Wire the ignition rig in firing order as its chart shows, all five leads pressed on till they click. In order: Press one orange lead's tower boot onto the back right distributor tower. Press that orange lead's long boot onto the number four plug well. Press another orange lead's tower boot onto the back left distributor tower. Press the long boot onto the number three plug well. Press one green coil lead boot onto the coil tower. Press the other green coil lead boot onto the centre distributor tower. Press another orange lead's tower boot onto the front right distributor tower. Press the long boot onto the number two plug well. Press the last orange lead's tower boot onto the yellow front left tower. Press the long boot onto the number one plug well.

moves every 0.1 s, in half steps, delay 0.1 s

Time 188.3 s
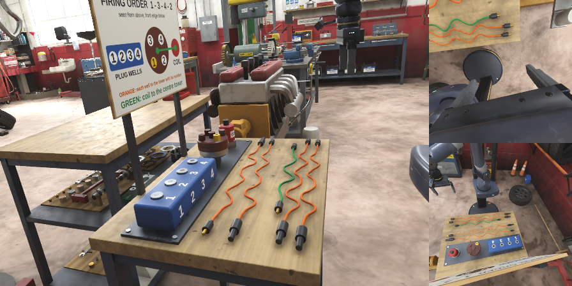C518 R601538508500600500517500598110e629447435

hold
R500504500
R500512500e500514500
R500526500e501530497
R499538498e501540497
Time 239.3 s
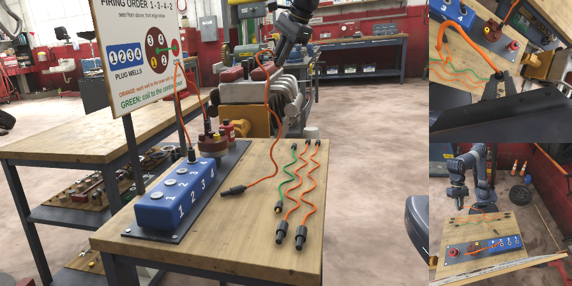C518 R544524497460587530467456584017e627480423

R392572512485514528500
R390570504480516528500
R386566499475516526500
R385562498471518526500
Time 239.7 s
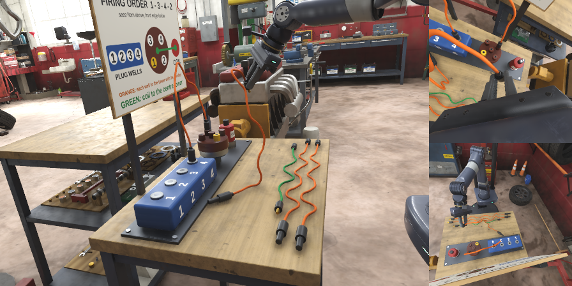C518 R521540502447581526482460590017e614484433

R386556495465520524500
R386552492461520524500
R402552496463516521500
R419554496471514517500
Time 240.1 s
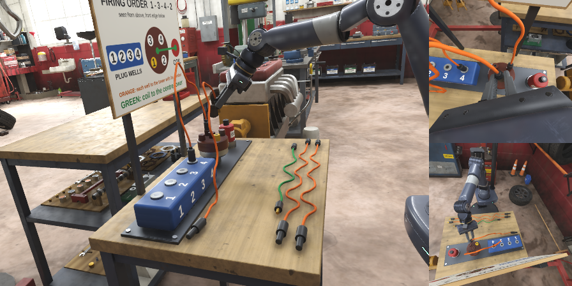C518 R496553501437576515500480598017e598494443

R448546499481510512500
R475534499490504507500
R492520502
R498508501
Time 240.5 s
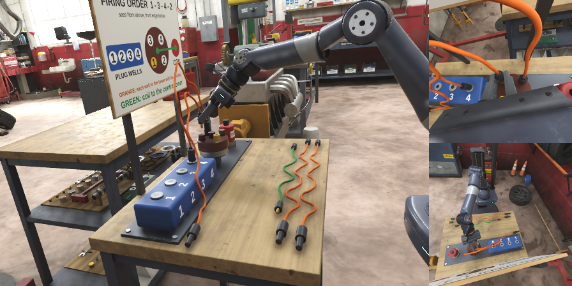C518 R481564500430571507509499600017e589501448

hold
hold
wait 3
R503498496
hold
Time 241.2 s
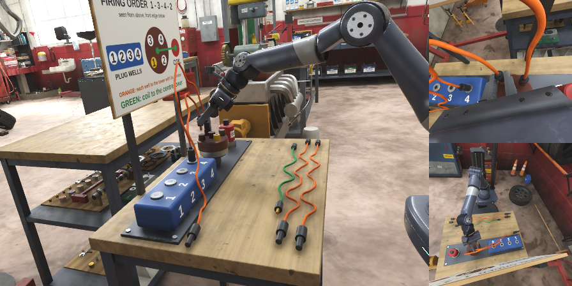C518 R481565500430571507509500600017e589502449

hold
hold
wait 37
R501504497
R501510497
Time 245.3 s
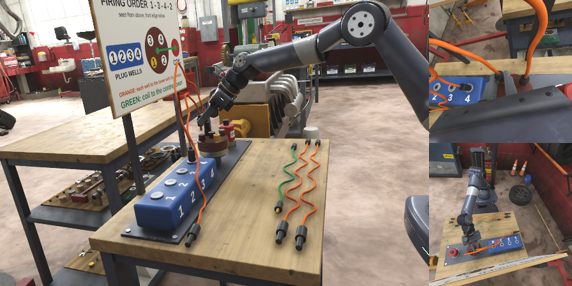C518 R481565500430571507509500600017e589502448

R501512497
R502510499499500498500
R502510499
R502510499
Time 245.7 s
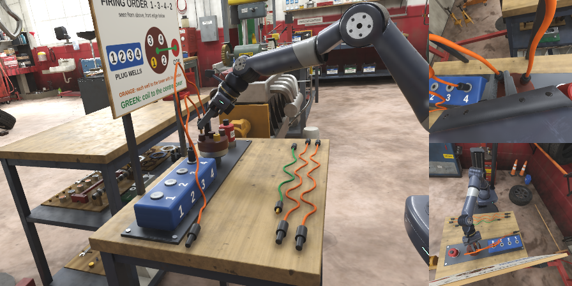C518 R481568500430571507509500600017e588502449

R502510499
R502512499
R502518499
R502522499
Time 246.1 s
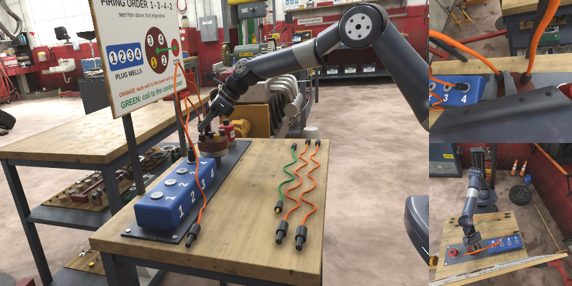C518 R481570500430571507509500600017e588503449

R502524499499500498500
R499528498498500496500
R499534498499500494500
R499534498498500492500
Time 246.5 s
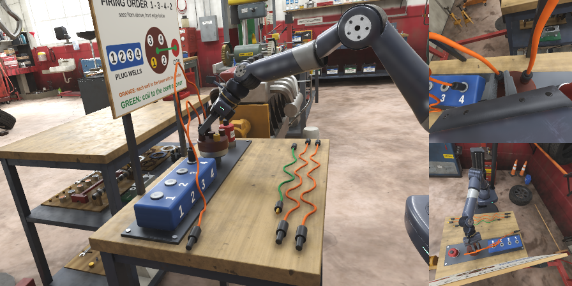C518 R481573500429571507510500600017e587503449

hold
R499532498
R501520497498500496500
R502508499
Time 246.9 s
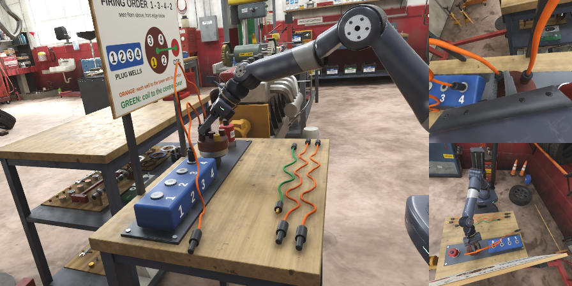C518 R481573500430571507510500600017e587504450

R502502499499500498500
R502498499
hold
hold
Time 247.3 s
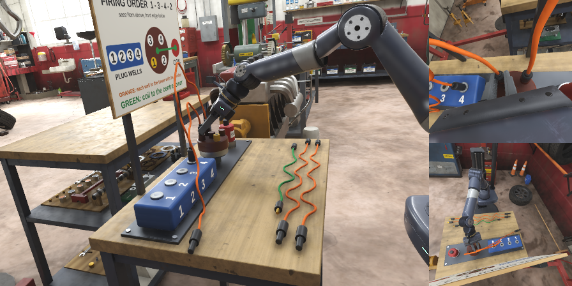C518 R481573500430571507510500600017e587503449

R501498497500500500510
R501498497500500500509
R502496499
hold
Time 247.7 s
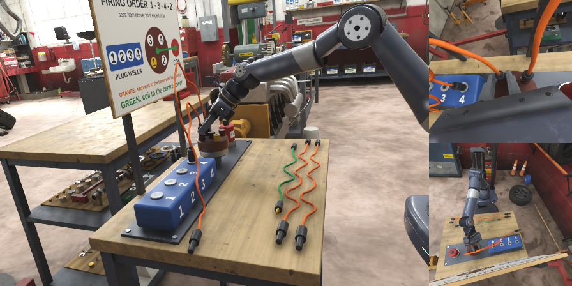C518 R480573500430571507510500600026e587503449

R504494500
R509490500
R518482495
R528470493
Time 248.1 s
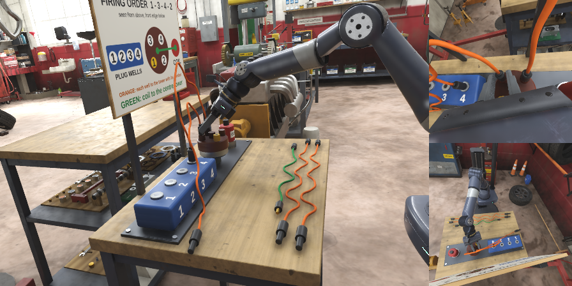C518 R482571500430571507510500600026e588503449

R540458482496502497511
R553448467488510495500
R552450452481518489500
R544464440472526485500
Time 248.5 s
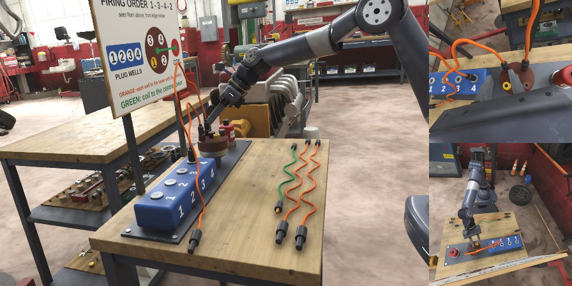C518 R491562494432573506515505599037e595496444

R532478435466530481500
R523490435465532479500
R515498432465532479500
R509504433466532481500
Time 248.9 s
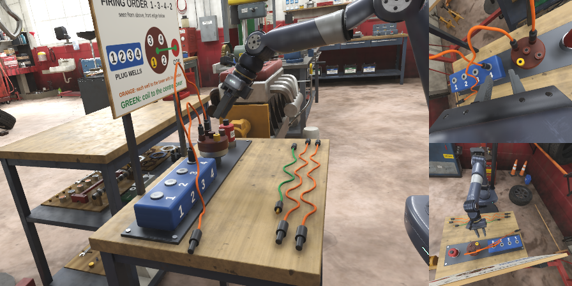C518 R497558482442582502536523591037e600490437

R506508432466532481500
R504510433465532479500
R503512434466532481500
R500516433466532481500
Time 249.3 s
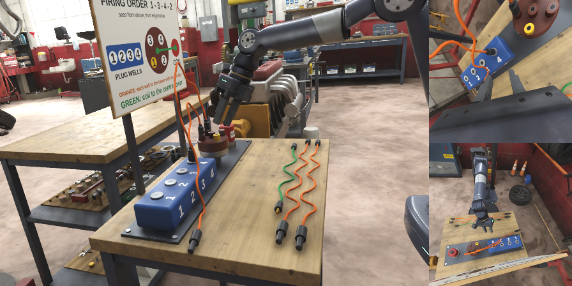C518 R498559467454589493560537571037e599490433

R498518434464532482500
R495520436464532482500
R495518436466532481500
R495520437466532481500
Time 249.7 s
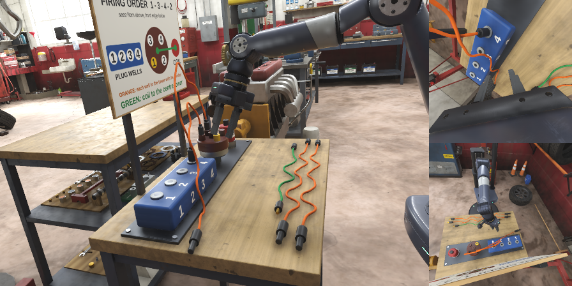C518 R497564451465591478582541539037e595492432

R495522436464532482500
R493524437464532482500
R491524437466532481500
R488524441466530481500
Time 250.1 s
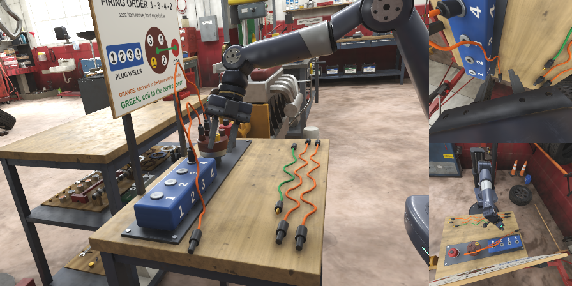C518 R495569437470588462594534506037e590494431

R486526442467530483500
R485526443467532483500
R484530441464532482500
R480532443464532482500
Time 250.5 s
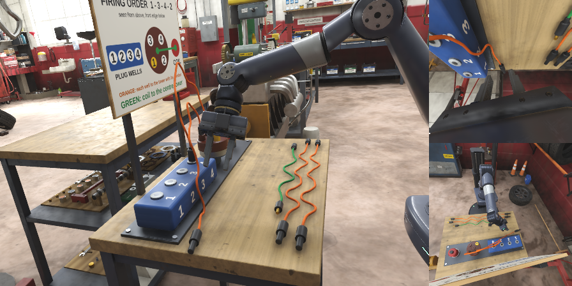C518 R492575424471580448595519477037e585498431

R475538441470530484500
R471540443479522488500
R474536453485514492500
R479526468492506497500
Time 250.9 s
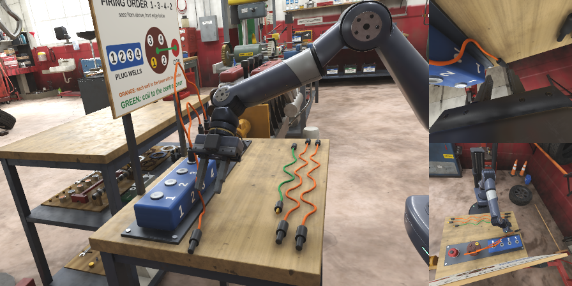C518 R486584411469572438590501456037e578502429

R487512484
R494504492
hold
R502500499
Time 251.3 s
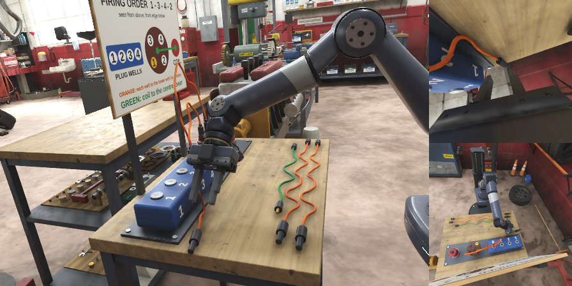C518 R483587408468571437589500455037e575505428

hold
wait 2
R501502493
R495508482
R490520467
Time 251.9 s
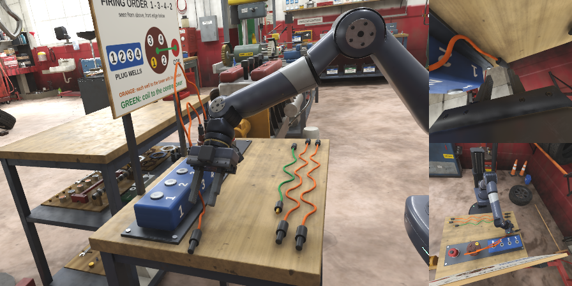C518 R483588406468571437589500455037e575506428

R486532458
R487542457500498500500
R489548465
R493540477
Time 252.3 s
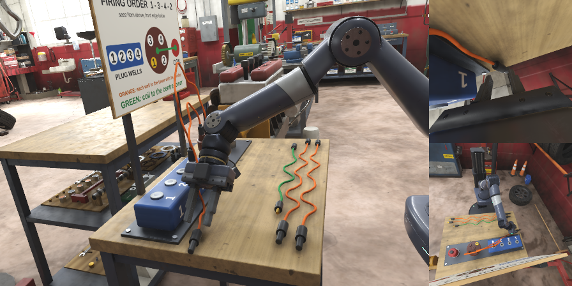C518 R480596398469571437590499456037e570509424

R496532488
R500518496
R501508497
R502500499
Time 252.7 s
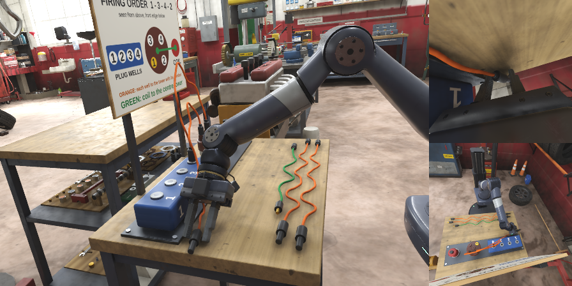C518 R479602395469571437590500456037e567513423

hold
hold
R503500501498500501463
hold
hold
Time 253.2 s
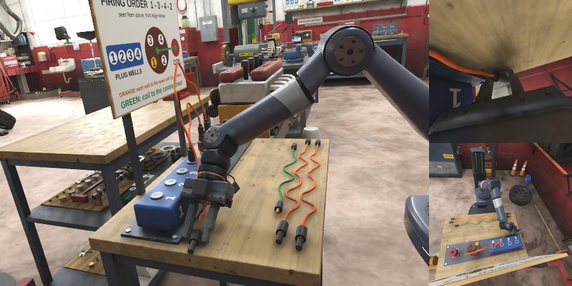C518 R479602395468570436590500456031e567513423

hold
hold
hold
hold
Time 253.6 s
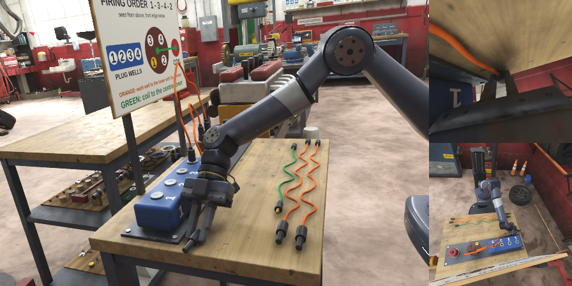C518 R479602395469570436590500456020e567513423

hold
hold
R503482501
R503460501504498500500
R504434507515490504500
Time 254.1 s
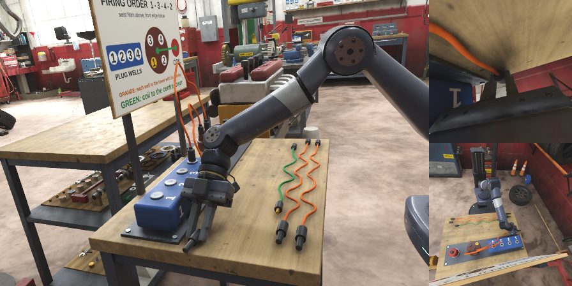C518 R479601395469570436590499456020e567513423

R504420512525484505500
R505422518535478507500
R506432521542474508500
R509440527543474510500
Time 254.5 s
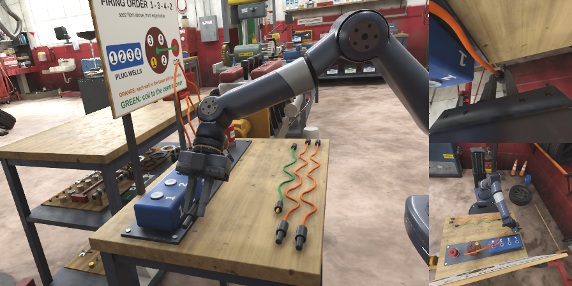C518 R479586397473580446594510467020e573506421

R511444535543474510500
R513450543545474509500
R513456547545472509500
R513466552542474508500
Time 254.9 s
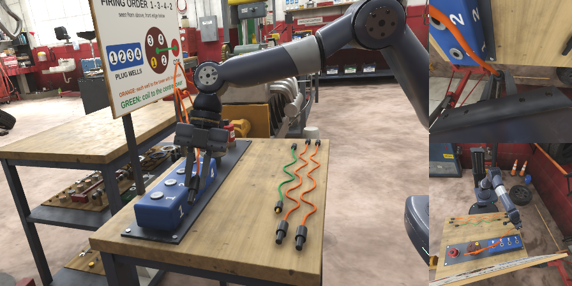C518 R481574405475592470597524492020e578501417

R515472557544474507500
R517478561545474509500
R517482561543472510500
R514486560543474510500
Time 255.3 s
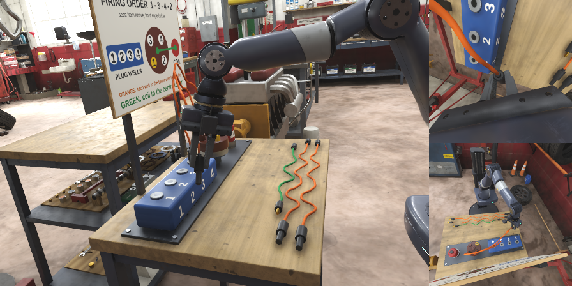C518 R484568417473596496594528521020e584497416

R511486562545474509500
R505486564545474509500
R501488564542474508500
R491490563543474510500
